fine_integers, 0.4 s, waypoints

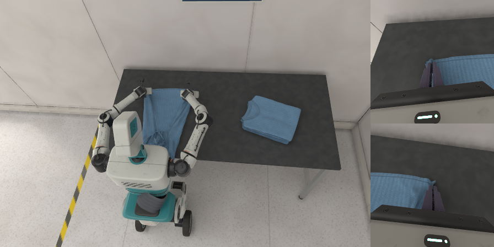R 748 -216 819, 62 -3 -79, -6 -100 0, 3. L 752 141 826, 61 8 -79, 13 -99 0, 5. Base. Camera -526 -460 2553, 50 14 -86, 11 -99 -9
74796,-21581,81900,29527,-855,10231,261,75151,14071,82550,-29263,-1990,-10102,520,0,0,0

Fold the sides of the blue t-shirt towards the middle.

74806,-21548,82330,29507,-810,10150,0,75232,12838,84458,-29269,-1946,-10054,687,-65,-1,-1
